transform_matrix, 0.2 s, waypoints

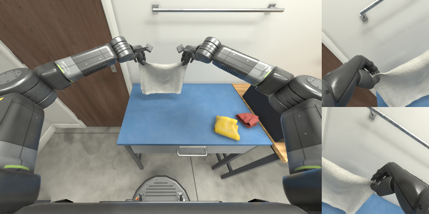R 683 -133 472, 40 17 -90, 92 0 40, 2, tips 15 38 124, 22 55 126, 4 54 125, -12 54 120, -28 50 109. L 683 100 473, 39 -17 -90, -92 0 -40, 2, tips 16 -39 123, 22 -57 125, 5 -56 125, -12 -54 120, -27 -53 109. Base. Head 0 48. Camera 79 0 771, 66 0 -75, 0 -100 0
right matrix: -0.069 0.916 0.396 0.683 0.985 0.000 0.172 -0.133 0.157 0.402 -0.902 0.472; gripper: 0.002; thumb: 0.015 0.038 0.124; index: 0.022 0.055 0.126; middle: 0.004 0.054 0.125; ring: -0.012 0.054 0.120; little: -0.028 0.050 0.109
left matrix: -0.069 -0.918 0.390 0.683 -0.985 0.000 -0.175 0.100 0.161 -0.396 -0.904 0.473; gripper: 0.002; thumb: 0.016 -0.039 0.123; index: 0.022 -0.057 0.125; middle: 0.005 -0.056 0.125; ring: -0.012 -0.054 0.120; little: -0.027 -0.053 0.109
base: 0.000 0.000 0.000
head: -0.002 0.838

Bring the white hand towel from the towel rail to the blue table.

right matrix: -0.065 0.926 0.371 0.697 0.985 0.000 0.172 -0.132 0.159 0.376 -0.913 0.434; gripper: 0.000; thumb: 0.018 0.058 0.116; index: 0.020 0.042 0.121; middle: 0.004 0.050 0.123; little: -0.028 0.051 0.109
left matrix: -0.066 -0.925 0.373 0.698 -0.985 0.000 -0.175 0.102 0.162 -0.379 -0.911 0.434; gripper: 0.000; thumb: 0.018 -0.058 0.115; index: 0.020 -0.046 0.121; middle: 0.004 -0.051 0.123
